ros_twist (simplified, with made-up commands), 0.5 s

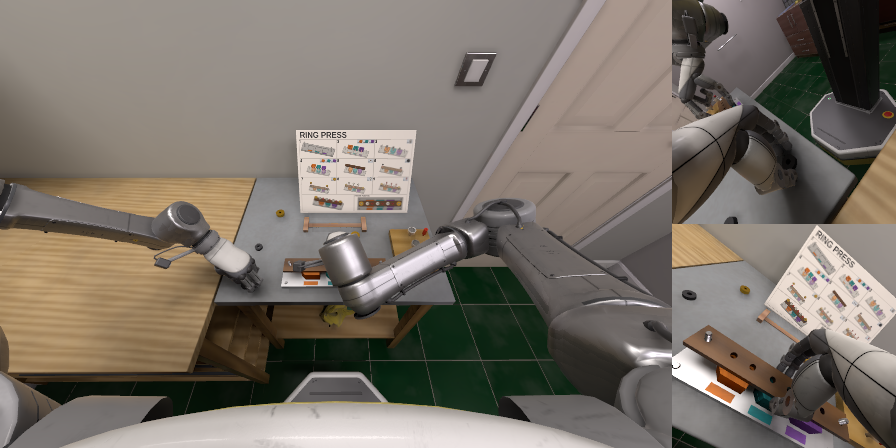R 449 3 60, -1 1 -100, 100 -2 -1, 38, tips 14 22 134, 26 76 136, 8 77 135, -11 46 60. L 410 258 17, 0 0 -100, 34 94 0, 29, tips 15 -28 134, 26 -73 136, 7 -74 135, -11 -43 71. Base. Head 0 50. Camera 133 2 607, 64 0 -77, 0 -100 0

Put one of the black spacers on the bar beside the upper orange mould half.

right_twist: {linear: {x: 0.014, y: -0.011, z: 0.053}, angular: {x: 0.00, y: 0.00, z: 0.19}}
right_gripper: {position: 0.052}
right_thumb: {thumb_x: -0.001, thumb_y: -0.013, thumb_z: 0.000}
right_index: {index_x: 0.001, index_y: 0.017, index_z: 0.000}
right_middle: {middle_x: -0.002, middle_y: 0.015, middle_z: 0.000}
right_ring: {ring_x: 0.000, ring_y: -0.003, ring_z: 0.016}
left_twist: {linear: {x: 0.000, y: -0.001, z: -0.006}, angular: {x: 0.00, y: 0.00, z: 0.00}}
left_gripper: {position: 0.018}
left_thumb: {thumb_x: 0.003, thumb_y: -0.010, thumb_z: 0.000}
left_index: {index_x: 0.000, index_y: 0.014, index_z: 0.000}
left_middle: {middle_x: 0.000, middle_y: 0.013, middle_z: 0.001}
left_ring: {ring_x: 0.000, ring_y: 0.000, ring_z: 0.000}
cmd_vel: {linear: {x: 0.000, y: 0.000}, angular: {z: 0.000}}
head: {pan: 0.00, tilt: 0.00}
